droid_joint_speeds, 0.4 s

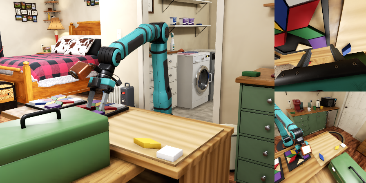R joints -22 3 101 -6 48 12, 740 256 941, 45 11 -89, -22 97 0, 63. Camera 1343 1218 1250, -64 -74 -22, -75 66 -2

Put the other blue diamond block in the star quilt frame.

[-0.13, 0.21, -0.37, 0.08, 0.13, -0.16, 0.43]
